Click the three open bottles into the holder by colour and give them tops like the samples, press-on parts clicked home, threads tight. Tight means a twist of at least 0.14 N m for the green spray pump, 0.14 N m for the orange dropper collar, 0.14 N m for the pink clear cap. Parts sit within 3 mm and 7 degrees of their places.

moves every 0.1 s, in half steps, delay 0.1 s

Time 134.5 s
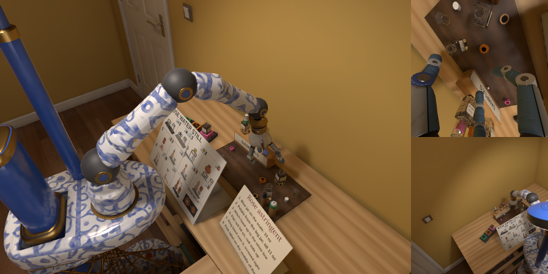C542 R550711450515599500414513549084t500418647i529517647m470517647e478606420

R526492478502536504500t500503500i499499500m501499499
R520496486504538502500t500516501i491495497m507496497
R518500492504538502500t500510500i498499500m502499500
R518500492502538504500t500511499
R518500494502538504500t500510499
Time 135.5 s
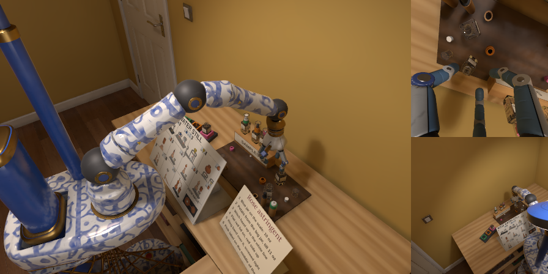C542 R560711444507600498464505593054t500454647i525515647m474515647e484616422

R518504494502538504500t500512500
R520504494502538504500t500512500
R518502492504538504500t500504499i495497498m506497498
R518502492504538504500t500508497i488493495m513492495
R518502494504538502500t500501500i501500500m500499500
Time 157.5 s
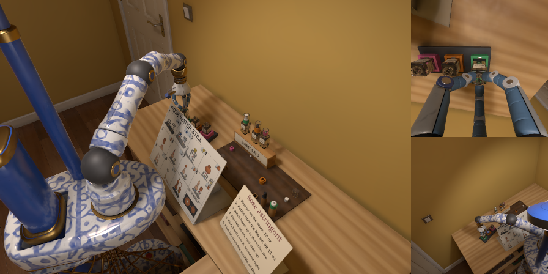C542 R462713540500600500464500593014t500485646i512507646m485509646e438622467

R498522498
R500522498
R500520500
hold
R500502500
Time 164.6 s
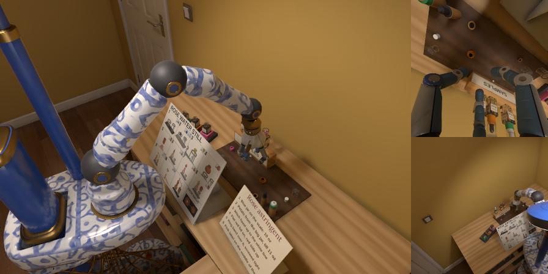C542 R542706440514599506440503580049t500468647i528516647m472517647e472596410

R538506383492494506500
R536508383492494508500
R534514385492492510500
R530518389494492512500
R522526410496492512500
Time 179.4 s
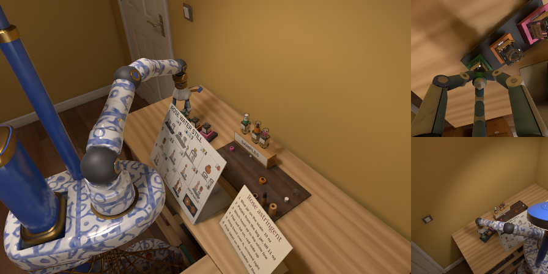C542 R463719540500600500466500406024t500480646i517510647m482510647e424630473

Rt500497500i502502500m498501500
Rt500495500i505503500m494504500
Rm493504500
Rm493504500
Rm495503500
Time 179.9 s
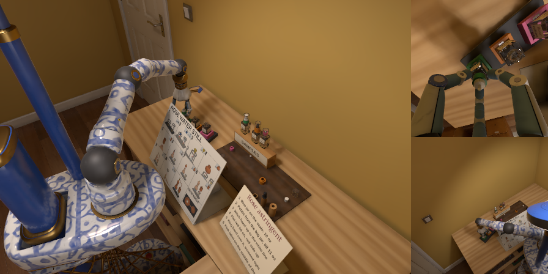C542 R463720540500600500466500406036t500475646i522513647m477513646e424630473

Rm499501500
R500498500m502499500
R500496500500474500500
R500494500500426500500
R500492498500392500500
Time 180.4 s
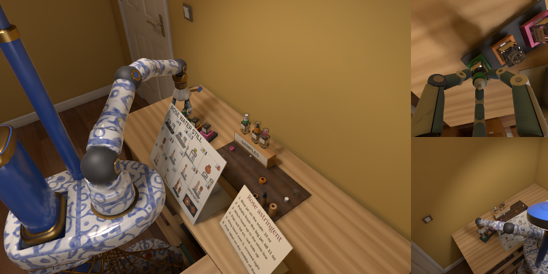C542 R463719540500600500489500401037t500474646i523513647m477514646e425629473

R502492498500380500500
R500494500500378500500
R500496500500376500500
R500498500500378500500
R502498500500378500500
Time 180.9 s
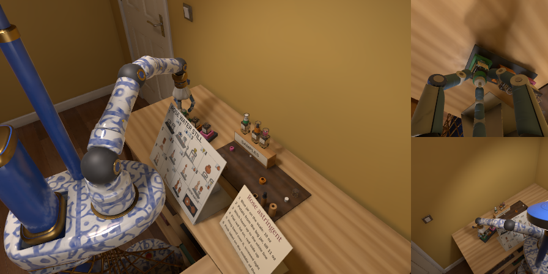C542 R463718540500600500583500444036t500474646i523513647m477513646e430626471

R500500500500378500500
R500500500500378500500
R500500498500378500500e514494494
R500500500500378500500
R500500500500378500500
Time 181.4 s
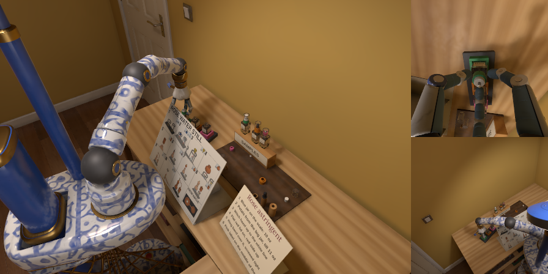C542 R462718540500600500587500549036t500474646i523513647m477513646e434625469

R502498500500378500500
R500498500500378500500
R500500500500378500500
R500500500500378500500
R500500498500378500500
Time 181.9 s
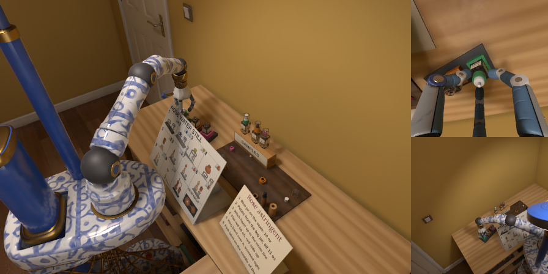C542 R463718540500600501496499600036t500474646i523513647m477513646e440624467

R500500498500378500500
R500500500500378500500
R500500500500380500500
R500498500500378500500
R500498498500378498500
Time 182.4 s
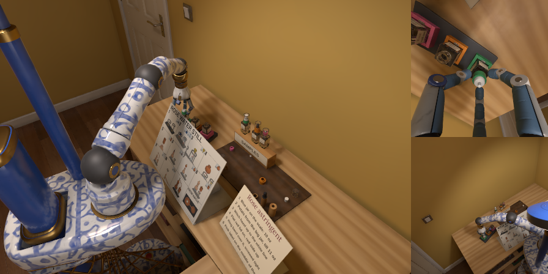C542 R462718540499600500409499541036t500474646i523513647m477513646e446625466

R500500500500378498500
R500500500500378500500
R500500500498378500500
R500500500500406500500
R500500500500452500500
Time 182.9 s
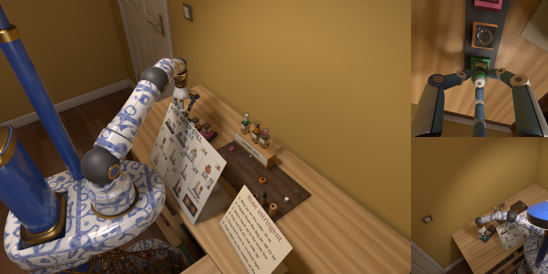C542 R462718540500600500418499443036t500474646i523513647m477513646e451628464

R500500498500486500500
hold
hold
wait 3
Rt500504500i496497500m504498500
hold
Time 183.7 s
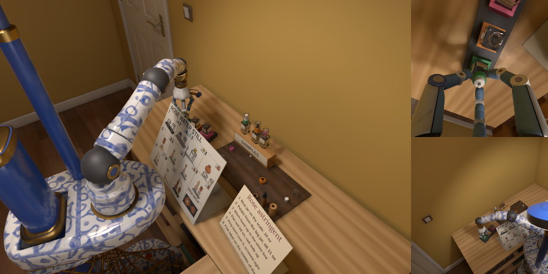C542 R462718540500600500421499438035t500475646i522513647m478513646e451627464

Ri495497500m504498500
Rt500504500i495497500m504497500
Rt500504500i495497500m504497500
Ri495497500m504497500
Rt500501500i497499499m502499499
Rt500504498i494497496m506497497
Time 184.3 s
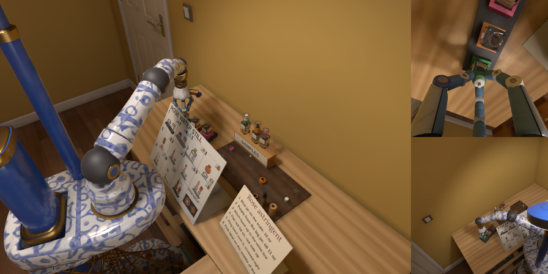C542 R462718540500600500421499438023t500480646i516509647m483510647e451627464

Rt500507497i490494494m510494495
Rt500508496i488493493m511494494
R500500500500526500500i489494495
R500502500500570500500m510494495
R500502500500604500500
R500502500500618500500
R500504500500620500500
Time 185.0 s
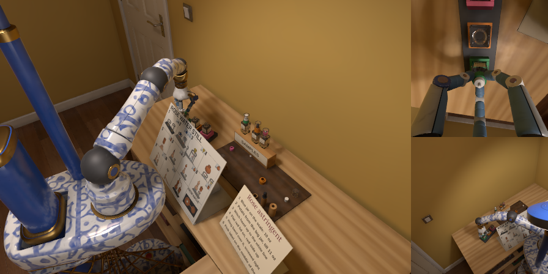C542 R462718540499600500401499487021t500481646i516509646m484510646e448627465

R500504500500618500500e474494508
R500502500500618500500
R500502500500620500500
R502502500500620500500
R500502500500618500500
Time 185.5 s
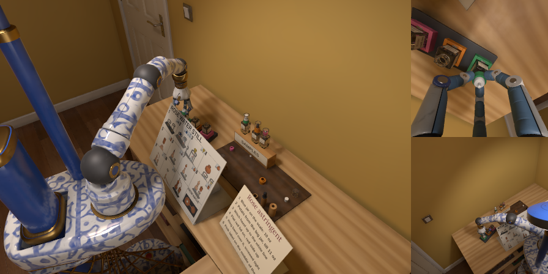C542 R462719540499600500441499581021t500481646i516508646m484510646e442625467

R500502500500618500500
R502502500500618500500
R502502500500620500500m509493495
R500504500500620500500
R500504500500618500500
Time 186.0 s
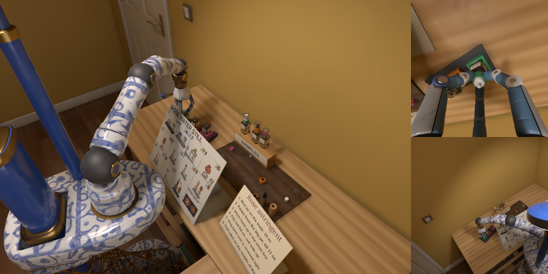C542 R462719540500600500542500591021t500481646i516508646m484510646e437625469

R502502500500618500500
R500502500500618500500
R500502500500618500500
R500504498500620500500
R500504498500620500500
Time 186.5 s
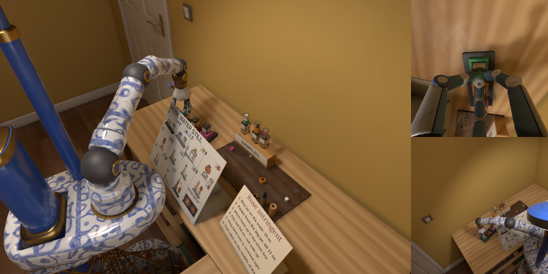C542 R463719540500600500600500507021t500481646i516508646m483509646e432626470

R500502498500618500500
R500502500500618500500
R500502500500618500500
R500502500500618500500
R500504500500620500500e478514508
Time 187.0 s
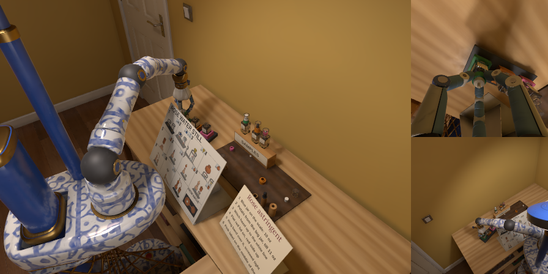C542 R463719540500600500554500416021t500481646i516508646m483509646e428628472

R500504500500620500500
R500502500500594500500
R500502500500548500500
hold
hold
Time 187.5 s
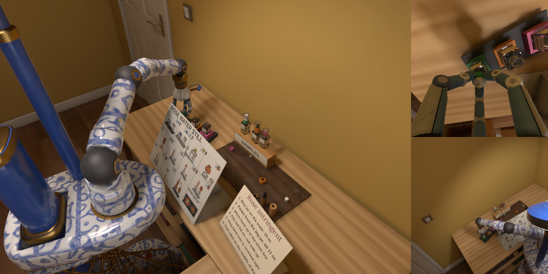C542 R463719540500600500482500402021t500481646i516509646m483509646e425629473

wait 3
Rt500504499i494497498m505497498
Rt500499500i499500500m501500500
Ri501500500m499500500
Rt500498500i501501500m499501500
Rt500498500i502501500m498501500
Rt500497500i502501500m498501500
Ri503502500m497502500
Rt500498500i505503500
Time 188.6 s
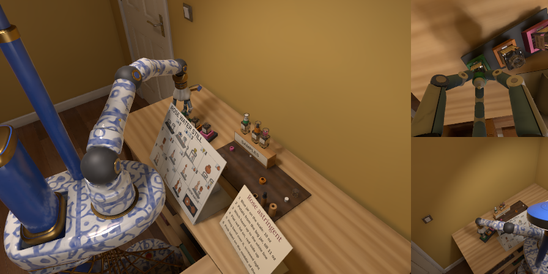C542 R463719540500600500482500402028t500477646i518510647m480511646e425630473

Rt500498500m498501500
hold
Rt500498501
R500498500m499501501
R500496500500476500500
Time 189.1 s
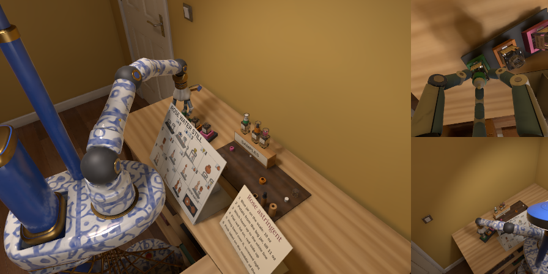C542 R463719540500600500482500402036t500474647i523513647m478513646e425630473

R500496500500434500500m499501500
R500498498500404500500
R500498500500392500500
R500496500500392500500
R500498500500392500500
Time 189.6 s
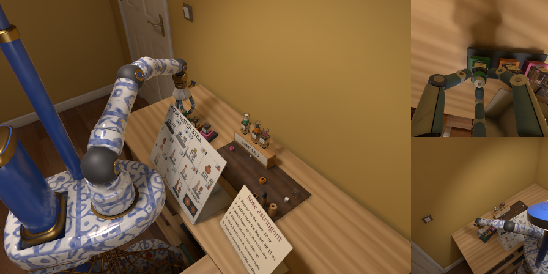C542 R463719540500600500557500418037t500474647i523513647m477513646e428627472

R500500498500392500500
R500498500500392500500
R500498500500392500500
R500500500500390500500
R500500500500414500500e508498498
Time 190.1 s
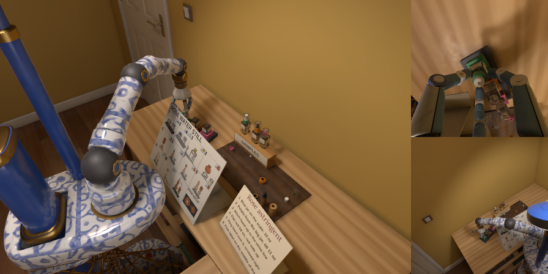C542 R463719540500600500600500502037t500474647i523513647m477513646e433625470

R500498500500456500500
hold
hold
hold
hold
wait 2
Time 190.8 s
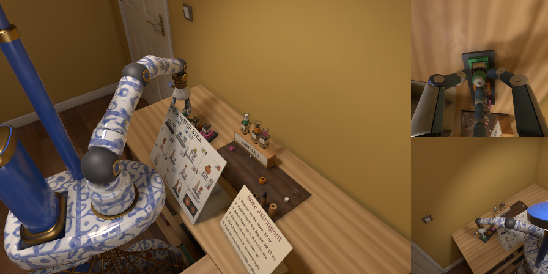C542 R463718540500600500598500521037t500474647i523513647m477513646e433625470

Rt500506500i495497500m504497500
hold
Rt500506500i495497500
Rt500506500i495497500m504498500
Rt500501500i495497500m504498500
Ri497499499m504498500
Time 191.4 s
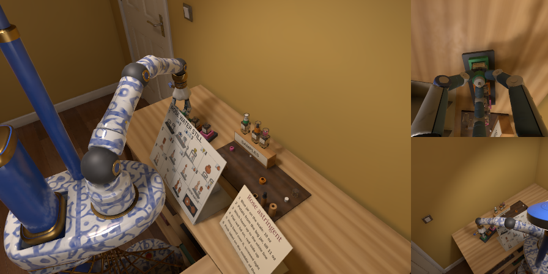C542 R462718540500600500598500521024t500480648i517510648m482510647e433625470

Rt500506498i494497497m505497498
Rt500515494i485492492m513492493
Rt500521489i477487485m521488486
Rt500521489i475486484m523486485
R502500500500520500500i476486484
R502502500500556500500
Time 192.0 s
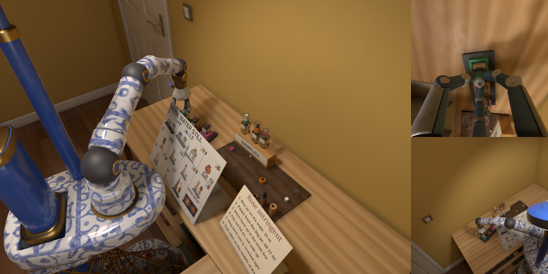C542 R462719540500600500599500516020t500482647i516509646m484510646e433626470

R502504500500582500500i477486485
R502506500500590500500t500518491i479487487m520488488
R502508500500578500500t500520490i477486485m522487486
R500506498500556500500
R502506498500538500500
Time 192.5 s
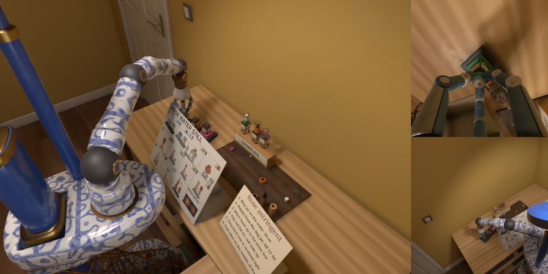C542 R463719540500600500588500452020t500482647i516507646m485511646e430627471

R502506498500532500500i476489486m520484486
R502506500500530500500
R500506500498530500500
R500506500498532500500i474492485m519482486
R502506498500532500500
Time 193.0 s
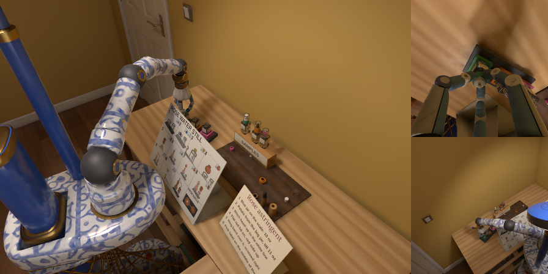C542 R463719540500600500571500429020t500483646i517505646m485512646e429628472

R502506498500532500500i473494486m518481486
R502506498500532500500
R502506498500532500500
R500506498498530500500i473494485m517479486
R500506500498530500500
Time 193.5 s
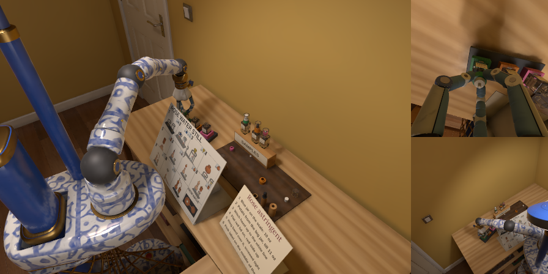C542 R463719540500600500548500412020t500483647i517506646m486512645e428628472

R500506498500532500500i472495485m516478486
R500504498500532500500
R500504498498532500500i472496485
R500504498498526500500
R500504498500514500500i472497485m515477486
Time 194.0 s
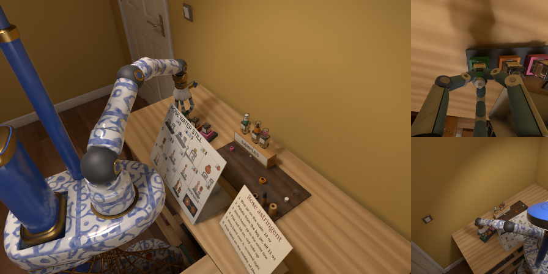C542 R463719540500600500524500403020t500483647i517505646m486512645e427629472

hold
Ri471498486m515476486
hold
Rt501520490i471499486m514475486
hold
Rt501520489i470500485
R502504498
Rt500510496i484498494m510489494
Rt500500501i500499500m501500500
Rt500499500i501500500m500501500
Rt500499500i501501500m498500500
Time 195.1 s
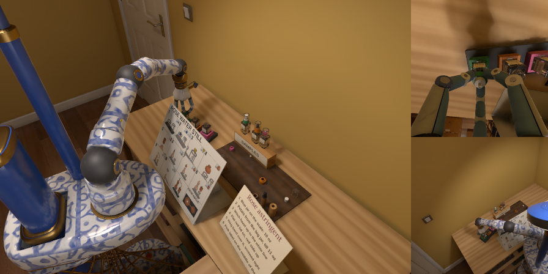C542 R463719540500600500523500403023t500481648i519506646m485512646e427629472

Rt500498499i501502500m498500500
Ri502502500m497500500
Rt500496500i503502500m496501500
Rt500496500i503502500m498501500
Rt500496500i503502500m500500499
R500502500m501499500
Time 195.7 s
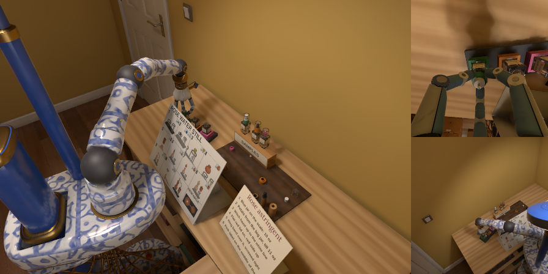C542 R463720540500600500522500402030t500478646i522508646m480513646e427629472

Rt500499500
Rt500501500m501500500
R500498500
R500496500
R500494500
Rt500499500i499501500m499500500
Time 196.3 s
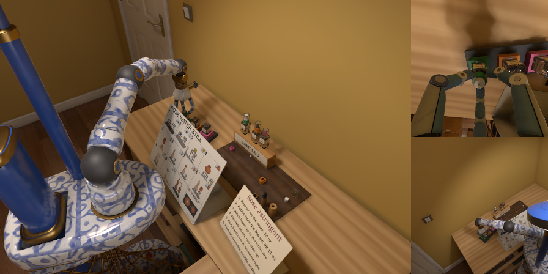C542 R463719540500600500522500402031t500477646i523509646m482513646e427629472

Ri498502500m498500501
hold
Ri499502500m498500501
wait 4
Rt500504500i497498500m504497500
hold
Rt500504500i497498500m504497500
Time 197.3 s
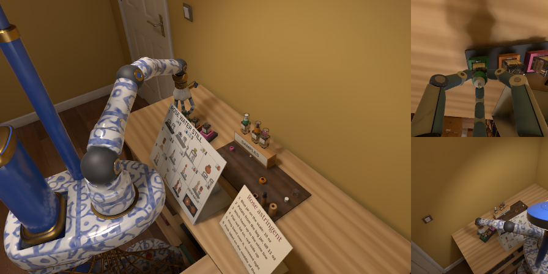C542 R463719540500600500522500402027t500478646i519511646m482511647e427628472

Rt500504500i496498500
Rt500505500m500500499
Rt500499500i499500500
Rt500503498i497498498m506496497
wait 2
Ri497499499m504497499
R500496500
hold
R500494500
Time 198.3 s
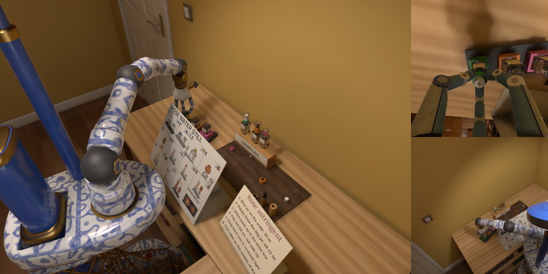C542 R463719540500600500522500403024t500480646i517510646m483510647e427628472

R500492500
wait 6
Rt500502500i498499499m503498499
Rt500499500i500499500m501500500
Ri501501500m499500500
R500496498t500498500i502501500m498501500
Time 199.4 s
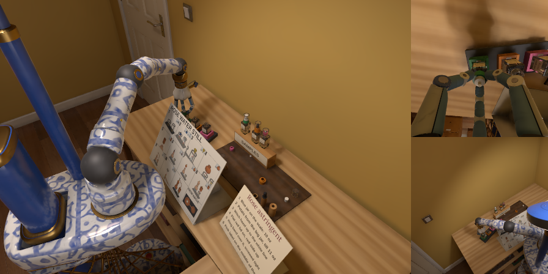C542 R463718540500600500522500403025t500480647i518510646m482511647e427628472

Rt500498500i502502500
Rt500497500i503502500m497502500
Rt500493500i506504500m493504499
Ri505503500m494503499
hold
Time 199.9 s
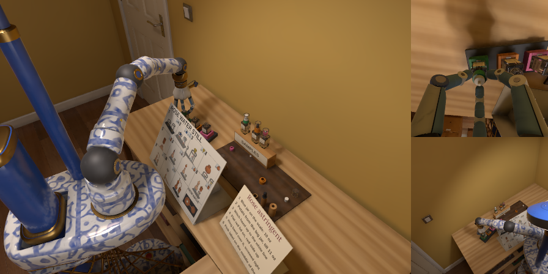C542 R463718540500600500522500402036t500474647i522513646m478513647e427628472

Rt500498500
R500484500
R500456500
R504446496504488498500
R508460490512464494500
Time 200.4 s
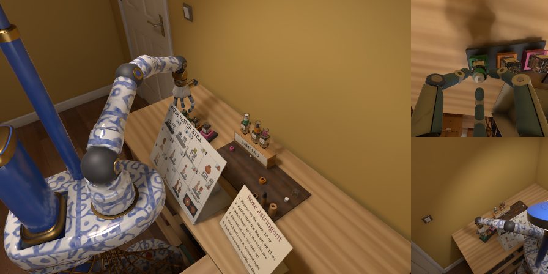C542 R463712540500600500523500403042t500471647i525514646m475515646e426623471

R514480486516444490500
R518490480518434486500e491440470
R524498476516432484500
R528498472514430480500
R532498471512432478500
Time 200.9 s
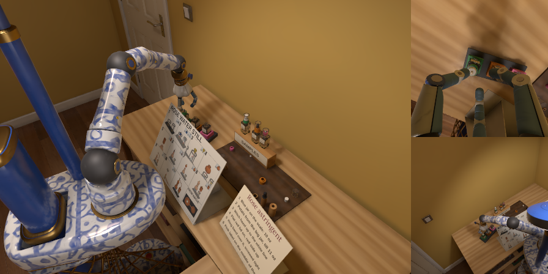C542 R468708536507598516569507428042t500471647i525514646m475515646e426608463

R533500469510432476500
R533502467508432472500
R535502465505432470500
R537502465502432472500
R539502465494434474500
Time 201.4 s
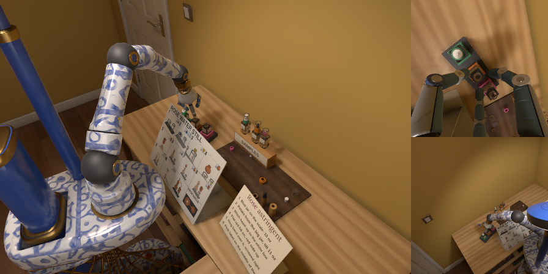C542 R477709528516594531598489482042t500471647i525514646m475515646e434599453

R541502465488434474500
R541504465486434474500
R541504463484432474500
R541506463484432476500
R541506463484434476500
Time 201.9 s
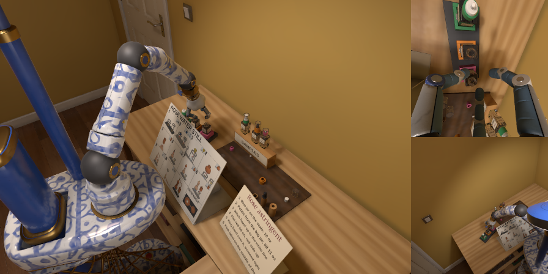C542 R487709519519593531585469542042t500471647i525514646m475515646e444597447

R543508463484434476500
R541508463484434476500
R541508463484434476500
R541508465484434476500
R541510465484432476500
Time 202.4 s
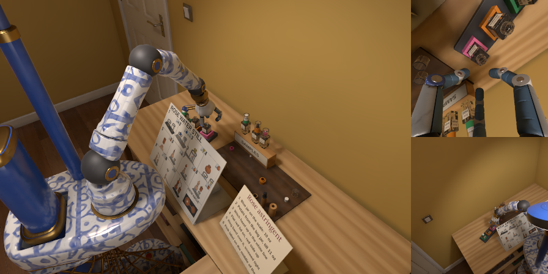C542 R498712509521593529538465586042t500471647i525514646m475515646e454597440

R539512465482432478500
R539512465478434480500
R539514467476434484500
R539514469474434488500
R537516469472434494500
